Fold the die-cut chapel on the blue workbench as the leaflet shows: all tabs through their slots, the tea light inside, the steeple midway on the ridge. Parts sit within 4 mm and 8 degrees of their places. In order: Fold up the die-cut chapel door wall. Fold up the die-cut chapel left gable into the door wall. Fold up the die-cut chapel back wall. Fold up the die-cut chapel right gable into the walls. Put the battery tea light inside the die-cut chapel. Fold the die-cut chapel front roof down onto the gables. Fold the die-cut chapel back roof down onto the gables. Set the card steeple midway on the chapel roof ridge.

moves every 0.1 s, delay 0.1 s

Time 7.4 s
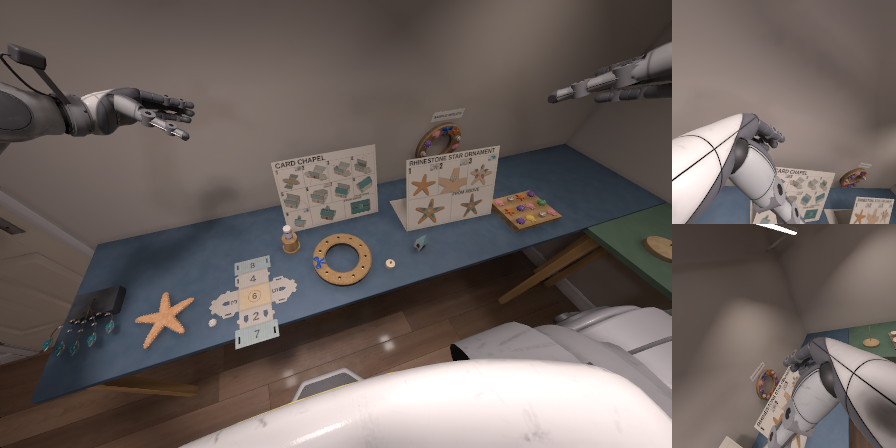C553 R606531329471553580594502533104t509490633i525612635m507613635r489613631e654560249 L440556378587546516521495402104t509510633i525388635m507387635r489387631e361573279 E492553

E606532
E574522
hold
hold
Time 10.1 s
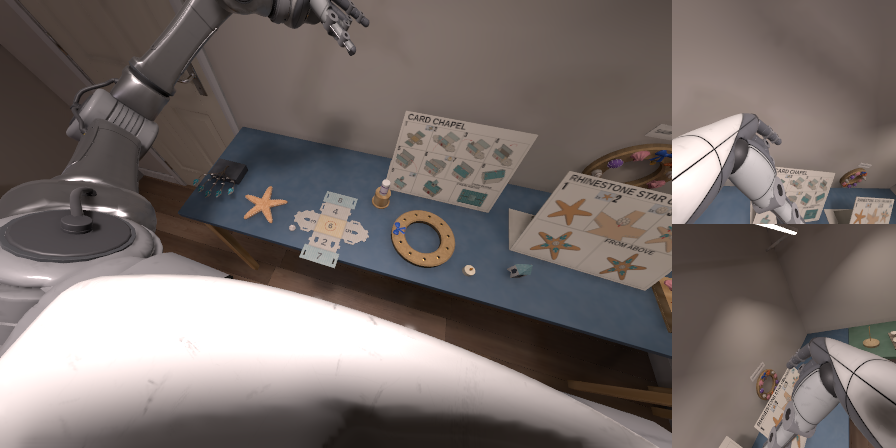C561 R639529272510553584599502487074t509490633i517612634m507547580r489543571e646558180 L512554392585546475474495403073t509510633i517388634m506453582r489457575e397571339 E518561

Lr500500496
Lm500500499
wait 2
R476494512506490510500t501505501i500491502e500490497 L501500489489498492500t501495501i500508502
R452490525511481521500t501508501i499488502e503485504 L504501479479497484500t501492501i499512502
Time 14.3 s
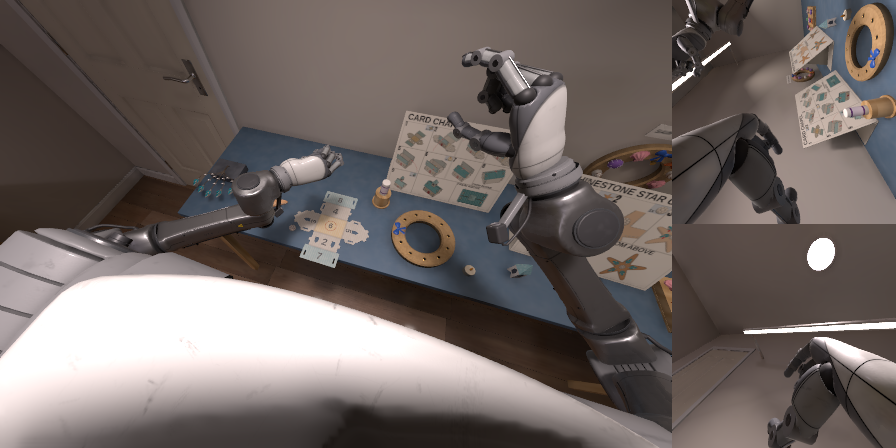C561 R544553332444518581492402516043t512510630i517591632m507547580r489543571e629612236 L492621366523542588407535508034t514484625i516415625m506453580r489456571e378611287 E518561

R490562523470497510500e513482508 L490538483473488489500e502510481
R488564520471497508500e510485512 L490538482473487490500
R488565520471497507500e507486516 L489539481474486490500
R488565521470497507500e505487519 L489539479474485490500
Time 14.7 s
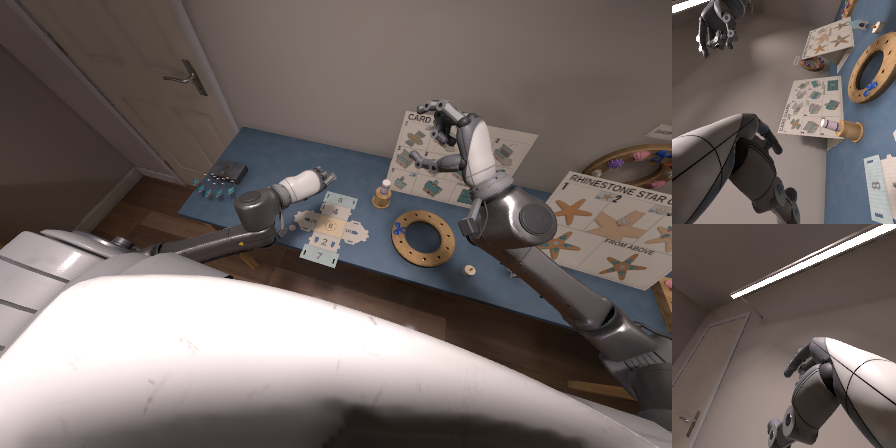C561 R538581342434540564505417556043t512510630i517591632m507547580r489543571e631608241 L487639358518571568415546474034t514484625i516415625m506453580r489456571e379616277 E518561

R489566517470497506500e504486522 L489538477474485491500
R489567512471497504500e505483524 L488538476475484492500
R490567507472498501500e505480527 L488538475475483492500
R490567502472499499500e504478530 L488538474475482492500
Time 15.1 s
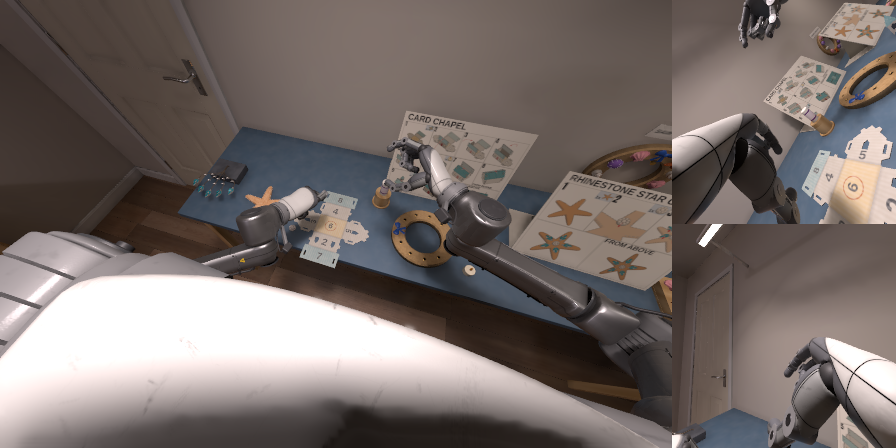C561 R532611348427555540508449586043t512510630i517591632m507547580r489543571e632603250 L482658347517590540432540438034t514484625i516415625m506453580r489456571e382621265 E518561

R490567499471499498500 L488537472476481493500
R490567499471498497500 L487536471476481495500
R490567499472498497500 L487536470477480495500
R489567500473498497500e485482544 L487536470477479495500
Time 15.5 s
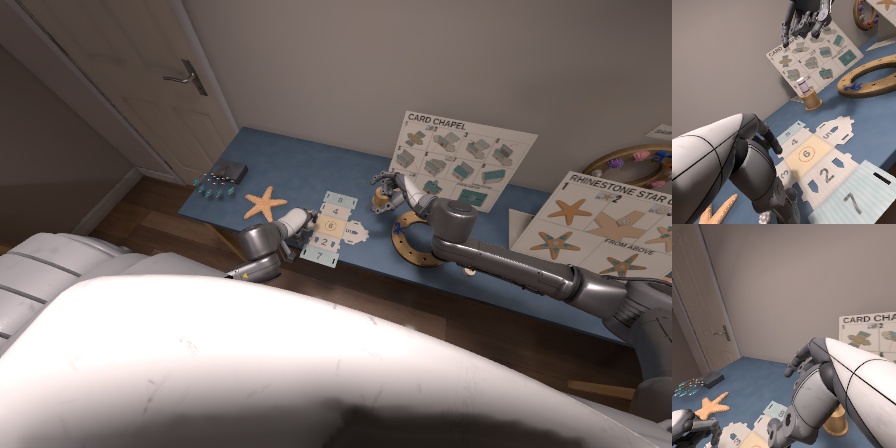C561 R527641347426567511505489599043t512510630i517591632m507547580r489543571e629597264 L476674334520598510457517411034t514484625i516415625m506453580r489456571e386625252 E518561

R492551499479499498500e485484538 L490527476482484497500
R497523499490500498500e492489521 L495512488492493499500
Re498494508
L500499499500500501500
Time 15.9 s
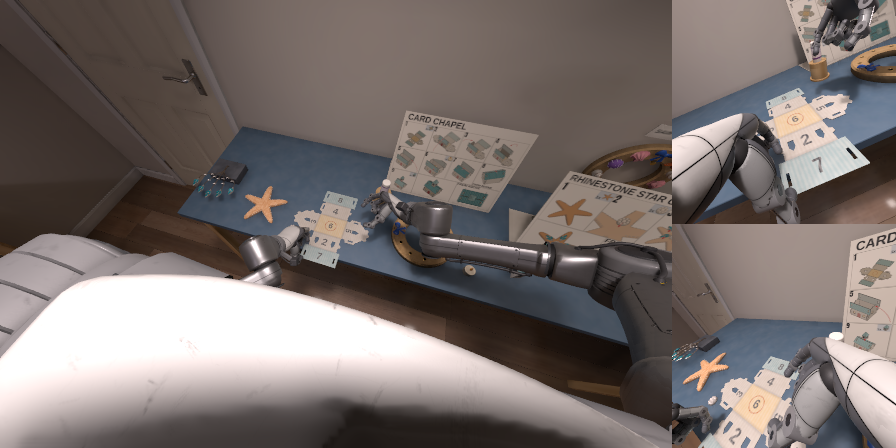C561 R524659346427568494504514599043t512510630i517591632m507547580r489543571e626593273 L473684325524597493475500403034t514484625i516415625m506453580r489456571e389626246 E518561

R501498499500500499500
hold
hold
L500499499
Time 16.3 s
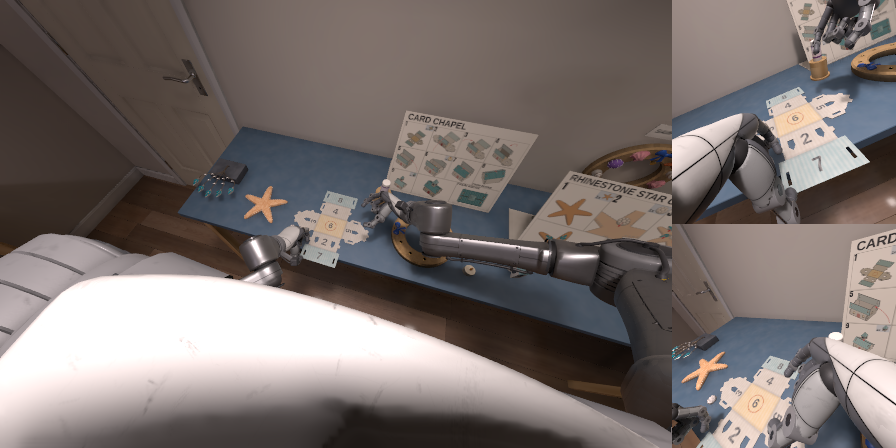C561 R524659346428569493504514599043t512510630i517591632m507547580r489543571e626592274 L473684325523597493475499403034t514484625i516415625m506453580r489456571e389626246 E518561

hold
R499499498 L500498498
hold
hold
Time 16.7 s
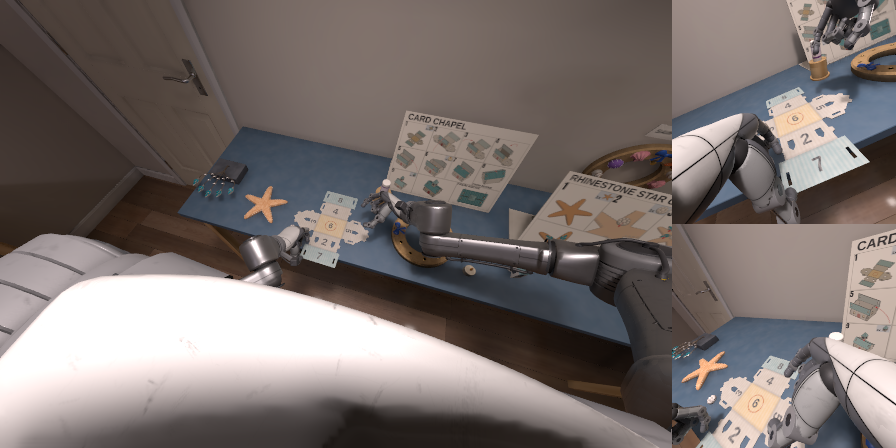C561 R524659346428569494504514599043t512510630i517591632m507547580r489543571e626592274 L473683325523597493475499403034t514484625i516415625m506453580r489456571e389626246 E518561

hold
R500499499
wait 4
L496507502
L493513505
R500499499 L495513503500500499500
L499509500
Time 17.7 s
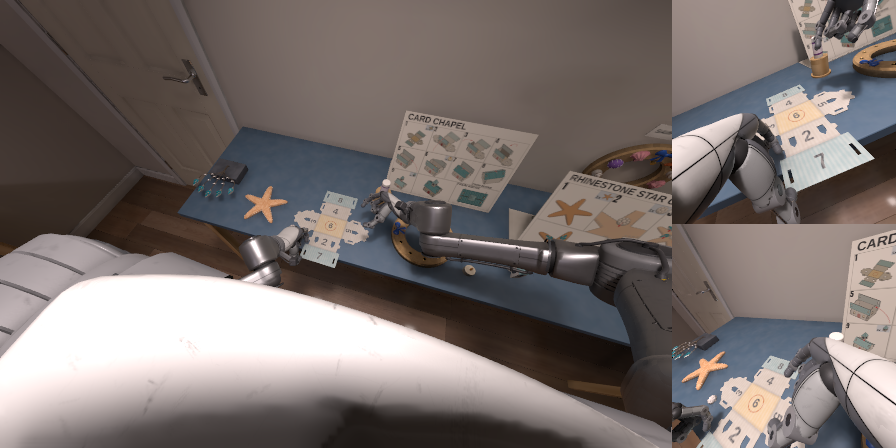C561 R524659346428569494504514599043t512510630i517591632m507547580r489543571e626592274 L471687327523597493475499403034t514484625i516415625m506453580r489456571e388626247 E518561

L500506499
L500504499
L500504499
L500503499i500500501
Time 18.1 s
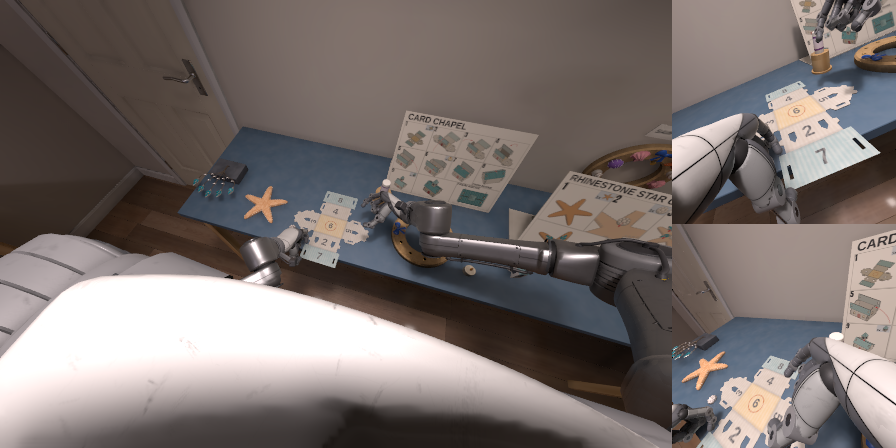C561 R524659346428569494504514599043t512510630i517591632m507547580r489543571e626592274 L471690327524597493475500403034t514484625i516415625m506453580r489456571e389627246 E518561

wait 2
L500503499
L500504499
hold
Li500498502
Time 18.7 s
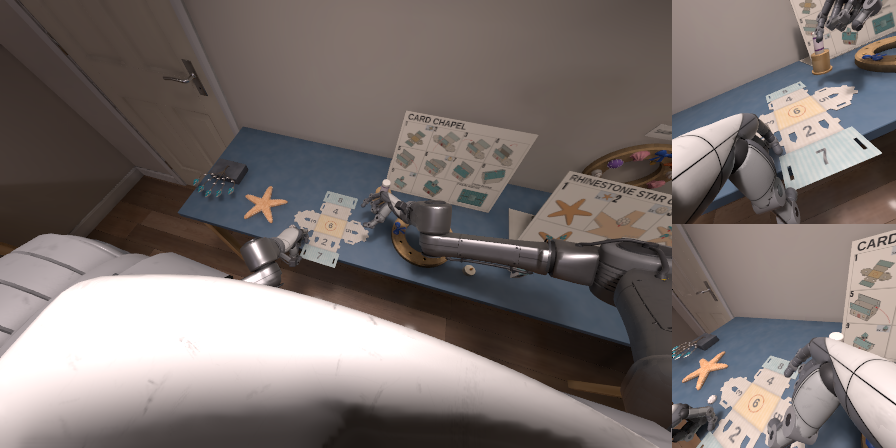C561 R524659346428569494504514599043t512510630i517591632m507547580r489543571e626592274 L471690328524597495475501403033t514484625i517417625m506453580r489456571e390627246 E518561

hold
Li500497502
Lt501498498i500500499
Lt501495497i500504498
Lt501492498i500508499
Lt502490499i501511500
Lt500497501i501505499m500500499
